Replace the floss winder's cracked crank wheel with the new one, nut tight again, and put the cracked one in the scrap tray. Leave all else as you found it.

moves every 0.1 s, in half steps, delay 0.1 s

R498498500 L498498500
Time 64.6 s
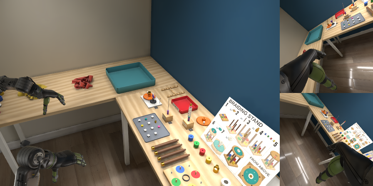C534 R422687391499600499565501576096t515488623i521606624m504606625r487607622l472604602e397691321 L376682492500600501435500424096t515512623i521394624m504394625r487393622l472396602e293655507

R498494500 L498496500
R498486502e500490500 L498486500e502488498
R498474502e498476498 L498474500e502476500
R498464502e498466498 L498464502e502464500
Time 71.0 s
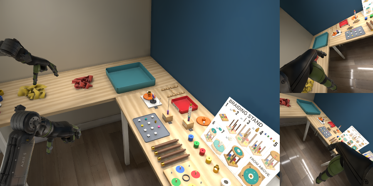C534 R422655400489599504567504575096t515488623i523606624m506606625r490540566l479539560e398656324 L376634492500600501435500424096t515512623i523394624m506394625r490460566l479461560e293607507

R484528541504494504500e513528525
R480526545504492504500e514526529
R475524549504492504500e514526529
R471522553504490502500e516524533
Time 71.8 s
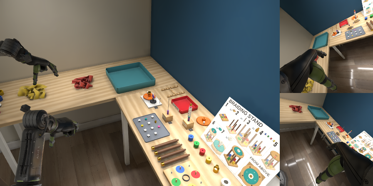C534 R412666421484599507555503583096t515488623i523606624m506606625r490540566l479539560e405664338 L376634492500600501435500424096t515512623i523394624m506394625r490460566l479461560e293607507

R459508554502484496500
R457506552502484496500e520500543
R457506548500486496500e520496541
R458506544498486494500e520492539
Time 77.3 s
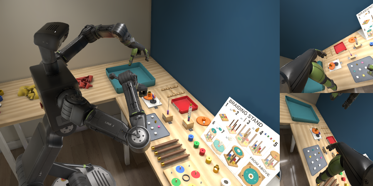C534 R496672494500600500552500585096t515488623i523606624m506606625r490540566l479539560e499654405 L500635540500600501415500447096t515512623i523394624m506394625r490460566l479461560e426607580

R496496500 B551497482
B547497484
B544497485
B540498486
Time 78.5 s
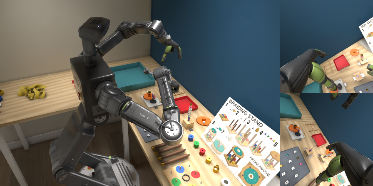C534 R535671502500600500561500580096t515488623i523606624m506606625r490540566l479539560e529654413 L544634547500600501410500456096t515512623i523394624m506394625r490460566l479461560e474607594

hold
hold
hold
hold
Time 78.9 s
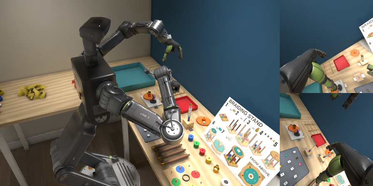C534 R535671502500600500561500580096t515488623i523606624m506606625r490540566l479539560e529654414 L543634547500600501410500456096t515512623i523394624m506394625r490460566l479461560e474607595

hold
hold
hold
hold
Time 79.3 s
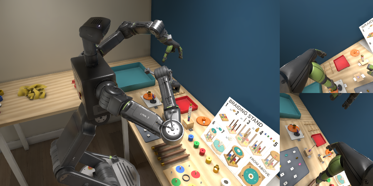C534 R536671502500600500561500580096t515488623i523606624m506606625r490540566l479539560e529654414 L544634547500600501410500456096t515512623i523394624m506394625r490460566l479461560e474607594

L483520515507518478500t500496501i500506501m500505500
L470544530514534457500t500488501i500515501m500512500
L458564544513542449500t500488501i501514501m500512500
L451574549511544447500t500487500i501511500m500512500
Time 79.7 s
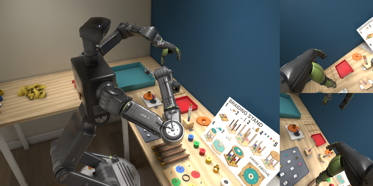C534 R535671502500600500561500580096t515488623i523606624m506606625r490540566l479539560e529654414 L541643553526596506407526476081t515502624i523408626m506404625r490460566l479461560e465615610

R498498502 L449584553507544446500t500488500i500511500m500512500
L447588553503542446500t500487500i500511500m500512500e365624597
L451582549499536452500t500488500i500510500m500512500e358614572
L458570544496532460500t500491500i500503500m500504500r500500499l500500499
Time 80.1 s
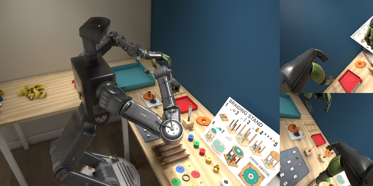C534 R535671503500600500561500580096t515488623i523606624m506606625r490540566l479539560e529654413 L532660564561579496421561504051t515487624i524421626m506419625r490460566l479461560e438639630

L466562542496528464500t499500500i500502500m500502500r500499500
L470558538499532478500t500494499i499505499m500505499
L474556535504542500500t502479496i499513498m500513497r500500498l501499498
L480548533507550514500t501494500i500503500m500503500r500501500l501500500
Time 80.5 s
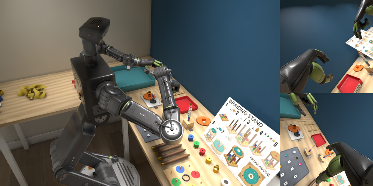C534 R535671503500600500561500580096t515488623i523606624m506606625r490540566l479539560e529655414 L525673572568570479433571522034t515476623i523429625m506427624r490459565l478461559e416650633

L482540533507554518500t500507501i501495501m500497501r500500501
L482540533509556519500t499512502e522430501
L480548537515564521500i500496500e548446497
L474562541523574525500m500499500
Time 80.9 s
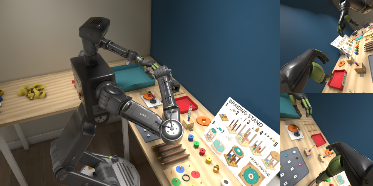C534 R535671503500600500561500580096t515488623i523606624m506606625r490540566l479539560e529654414 L521684579544581462440559555043t515482625i524424626m506424625r490460566l479461559e418637633

L472564543529584522500
L472564539535594518500
L476562533541602514500
L481552523546606506500
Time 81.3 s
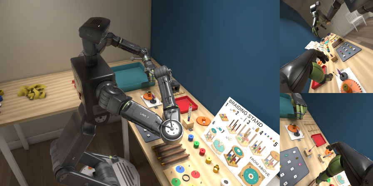C534 R535671503500600500561500580096t515488623i523606624m506606625r490540566l479539560e529655414 L514699589507594468485533593044t515483625i524424625m506424625r490460566l479461559e441634629

L485536509546608496500e619480440
L490520495543610488500
L495508490533612484500
L497506490517616489500
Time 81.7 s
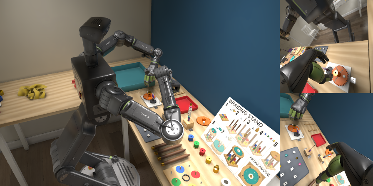C534 R536671502500600500561500580096t515488623i523606624m506606625r490540566l479539560e529654414 L512704592499600498560502580044t515483625i524424625m506424625r490460566l479461559e462629617

L498506494504618496500
L500508496498618500500e555496447
L500508496498618500500e541484454
L496508496500618500500
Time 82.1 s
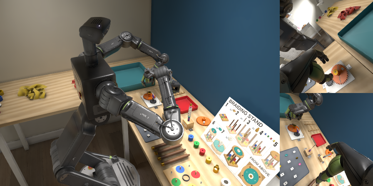C534 R536672502500600500561500580096t515488623i523606624m506606625r490540566l479539560e529654414 L512706591500600500600500506044t515483625i524424625m506424625r490460566l479461559e473627607

L496506496500618500500
L496508498498616500500
L498508498498616500500
L498506500500616498500e486470505
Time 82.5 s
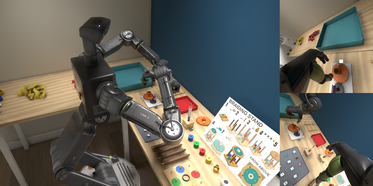C534 R536671502500600500561500580096t515488623i523606624m506606625r490540566l479539560e529654413 L512708591500600500569500428044t515483625i524424625m506424625r490460566l479461559e473623605

L498506500500616498500e473480523
L498506500498616500500e460498540
L498506500498616500500e445514557
L498506500500616498500e428526568
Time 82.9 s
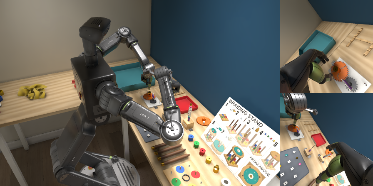C534 R536671502500600500561500580096t515488623i523606624m506606625r490540566l479539560e529654414 L512709591499600500489500401044t515483625i524424625m506424625r490460566l479461559e465621613

L498506500500616498500e412536573
L498506500498616498500e392544574
L500506502498616498500
L498506502500616498500
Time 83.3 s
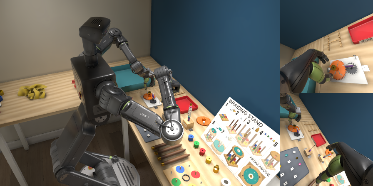C534 R535671503500600500561500580096t515488623i523606624m506606625r490540566l479539560e529654413 L512711591499600500417499444044t515483625i524424625m506424625r490460566l479461559e444628627

L498502502500596496500
L500500502498550496500
hold
L500498502500500500500
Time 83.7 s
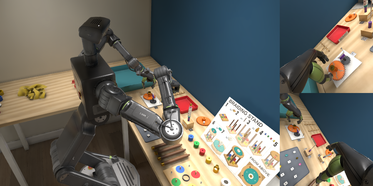C534 R535671503500600500561500580096t515488623i523606624m506606625r490540566l479539560e529654414 L512712591501600500401501485044t515483625i524424625m506424625r490460566l479461559e434627630

L500498500
hold
L498506500t500495500i500505500m500505500
L500518500e504524502
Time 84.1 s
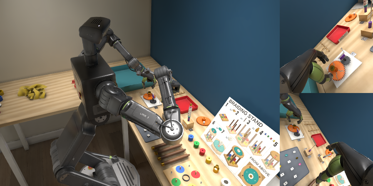C534 R535671503500600500561500580096t515488623i523606624m506606625r490540566l479539560e529654414 L512712591500600500401501484042t515482625i524425625m506425625r490460566l479461559e435628630

L504528500t500499500i500502500m500501500e504540504
L506534502500500502500t500492498i500503499m500503499r500500499e504546504
L504532502t500499500i500501500m500501500r500501500e500544504
L502530500t500493499i500503500m500503500r500500499e498540504
